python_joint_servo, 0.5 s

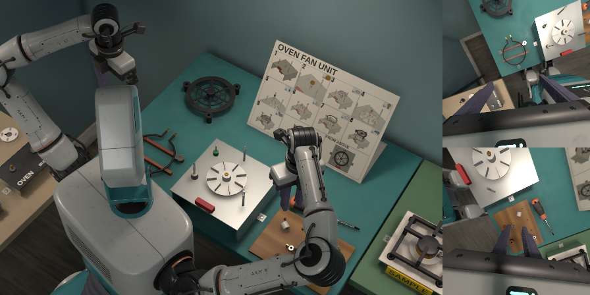R joints 136 41 -115 100 125 -92 -17, 423 -201 1025, -1 1 -100, 94 -35 -1, 31. L joints 13 141 30 105 -26 107 -146, 249 277 1184, 0 0 -100, 0 -100 0, 128. Torso joints 267. Base. Camera -348 -733 2419, 43 45 -79, 73 -69 1
right.servo_j([2.373, 0.709, -2.009, 1.746, 2.174, -1.602, -0.299])
right.gripper.move(0.031)
left.servo_j([0.226, 2.460, 0.527, 1.824, -0.451, 1.871, -2.544])
left.gripper.move(0.128)
torso.move(0.267)
base.move(0.000, 0.000, 0.000)

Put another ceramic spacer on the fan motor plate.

right.servo_j([2.325, 0.880, -2.093, 1.712, 2.035, -1.601, -0.455])
left.servo_j([0.227, 2.459, 0.527, 1.827, -0.453, 1.870, -2.544])
